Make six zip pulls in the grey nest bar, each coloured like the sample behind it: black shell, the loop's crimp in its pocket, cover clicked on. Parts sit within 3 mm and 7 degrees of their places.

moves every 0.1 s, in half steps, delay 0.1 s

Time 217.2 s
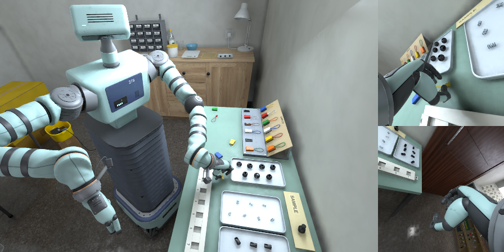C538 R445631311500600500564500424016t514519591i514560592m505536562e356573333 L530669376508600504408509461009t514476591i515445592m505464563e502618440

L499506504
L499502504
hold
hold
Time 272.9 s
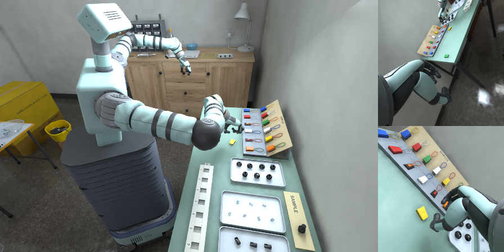C538 R548654426501600502599499485017t514519590i514560592m505536562e510592356 L491631557500600500425500566016t514481590i514440592m505464562e403573569

R491518498498536500500
R496518499498532500500
R498516498500528502500
R500512500500522502500
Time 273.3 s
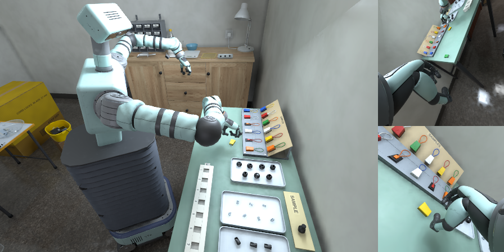C538 R546659426501600500592499460017t514519590i514560592m505536562e511595363 L491631557500600500425500566016t514481590i514440592m505464562e403573569

R500508498500516500500
R498504498500510500500
R498500498500506500500
hold
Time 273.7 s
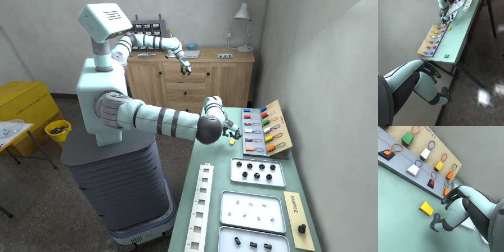C538 R546661426500600500587500450017t514519590i514560592m505536562e512596367 L491631557500600500425500566016t514481590i514440592m505464562e403573569

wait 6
R499498496
hold
hold
R500496498
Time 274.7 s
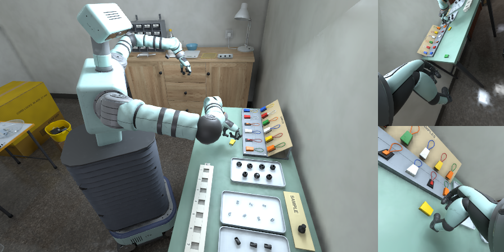C538 R546661426500600500587500450017t514519590i514560592m505536562e512596367 L491631557500600500425500566016t514481590i514440592m505464562e403573569

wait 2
R505510503
R510524508
R510528508
R505528505
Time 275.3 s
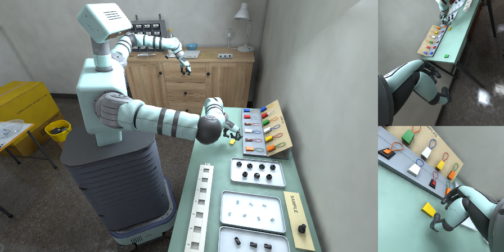C538 R548664427500600500587500450017t514519590i514560592m505536562e512598369 L491631557500600500425500566016t514481590i514440592m505464562e403573569

R500524500
R500518498
R500512498
R498506498
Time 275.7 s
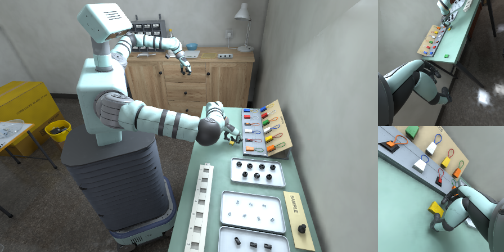C538 R549670428500600500587500450017t514519590i514560592m505536562e512602371 L491631557500600500425500566016t514481590i514440592m505464562e403573569

R498502498
hold
hold
hold
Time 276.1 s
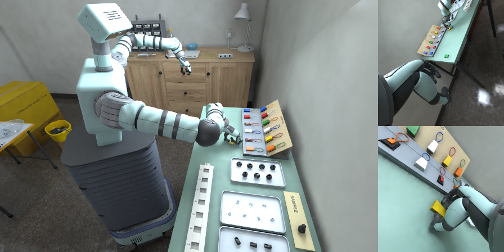C538 R549671428500600500587500450017t514519590i514560592m505536562e511603371 L491631557500600500425500566016t514481590i514440592m505464562e403573569

Rt501505500i501495500
hold
Ri501495500
Rt500502500i500495500
Ri500495500
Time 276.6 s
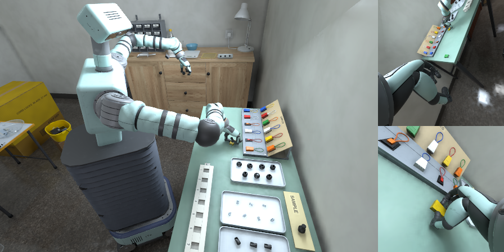C538 R549671428500600500587500450010t515523590i515555592m505536562e511603371 L491631557500600500425500566016t514481590i514440592m505464562e403573569

Rt499499499i500498498
Rt500504498i501495497m500500498
Rt501509496i502492495m500500497
hold
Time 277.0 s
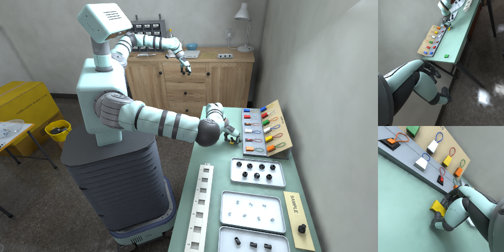C538 R549671428500600500587500450009t514523590i515553591m505536561e511602371 L491631557500600500425500566016t514481590i514440592m505464562e403573569

Rt501510496i502490495m500500497
hold
Ri501489495m500500497
Rt501510496
R500484498
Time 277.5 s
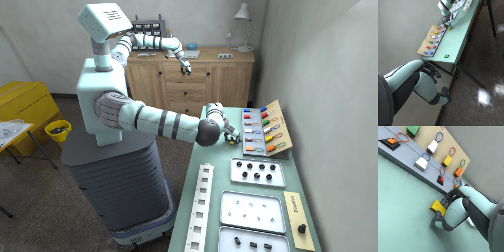C538 R549671428500600500587500450008t515524590i515553591m505537557e511602371 L491631557500600500425500566016t514481590i514440592m505464562e403573569

R498462498m500500498e506474499
R498448498500494500500
R497448496500482500500
R499456496502472500500m500501498
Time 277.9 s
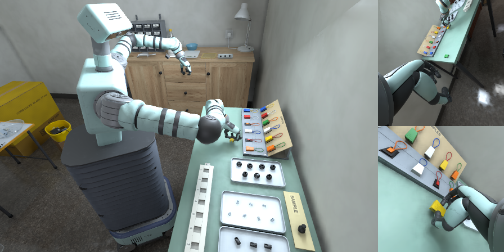C538 R549665428500600500588500452008t515524590i515553592m505537555e512598370 L491631557500600500425500566016t514481590i514440592m505464562e403573569

R500466498504468499500
R502472498504464499500
R504474497502464500500
R507478497502464500500
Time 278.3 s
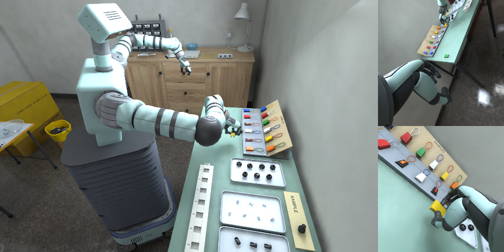C538 R549657428500600502597500474008t515524590i515553592m505537553e511594362 L491631557500600500425500566016t514481590i514440592m505464562e403573569

R514482497504464501500
R518486499504464501500
R522488498504462501500
R524490497504462499500
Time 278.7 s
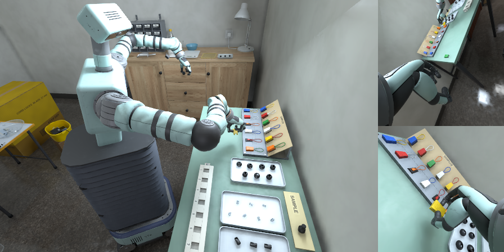C538 R552653428499600504600501501008t515524590i515553592m505538553e509592355 L491631557500600500425500566016t514481590i514440592m505464562e403573569

R522492498504464499500
R524494495502464502500
R522496498502464502500
R522496498504464501500
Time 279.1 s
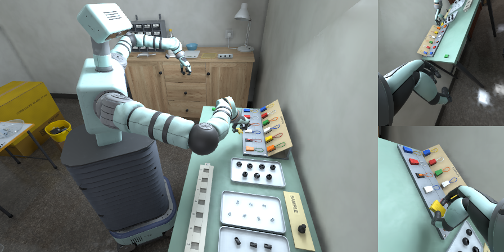C538 R557652428497600505596502529008t515524590i515553592m505538553e507592351 L491631557500600500425500566016t514481590i514440592m505464562e403573569

R524496497504462501500
R524498497502462502500
R522498498502464502500
R522498500502464502500
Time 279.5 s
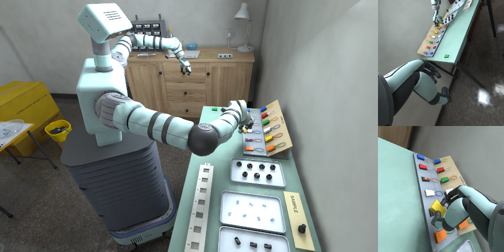C538 R563652428493600506584502555008t515524590i515553592m505538553e507592351 L491631557500600500425500566016t514481590i514440592m505464562e403573569

R522500500502462502500
R522502498502462500500
R520506498500464500500
R518508499500464502500
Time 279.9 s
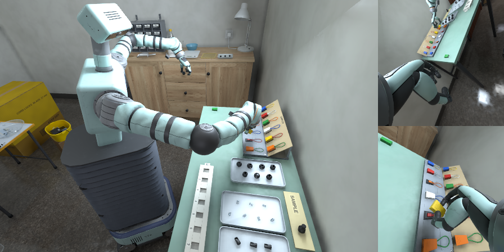C538 R568653428490599506565502576008t515524590i515553592m505538553e508595354 L491631557500600500425500566016t514481590i514440592m505464562e403573569

R518510499500462502500
R512514500500464502500
R504518499500466502500
R498518498500470502500
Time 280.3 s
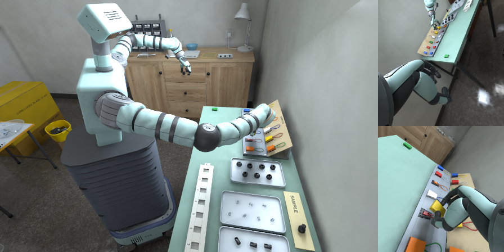C538 R572656428487599503542503591008t515524590i515553592m505538553e510601364 L491631557500600500425500566016t514481590i514440592m505464562e403573569

R496514499500474500500
R498508498500480500500
R498506498498486500500
R498502498498492500500
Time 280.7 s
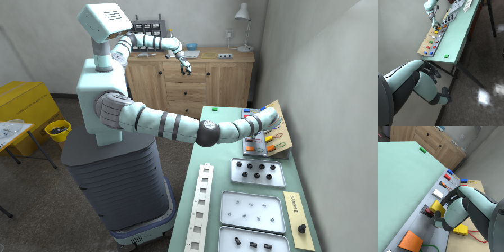C538 R572660428485599501523502597008t515524590i515553592m505538553e511604372 L491631557500600500425500566016t514481590i514440592m505464562e403573569

hold
hold
hold
hold
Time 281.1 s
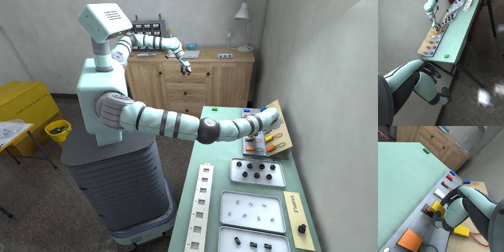C538 R572660428485599500519503598008t515524590i515553592m505538553e512604375 L491631557500600500425500566016t514481590i514440592m505464562e403573569

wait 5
R496496499
hold
hold
R494504499500498502500
R490512500500496502500
R490514500
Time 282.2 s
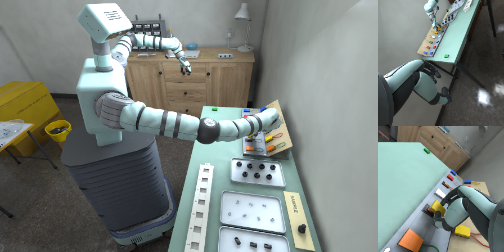C538 R572661428484599500518503598008t515524590i515553592m505538553e512604376 L491631557500600500425500566016t514481590i514440592m505464562e403573569

R492514500500498502500
R494512499
R496508499
R498506498
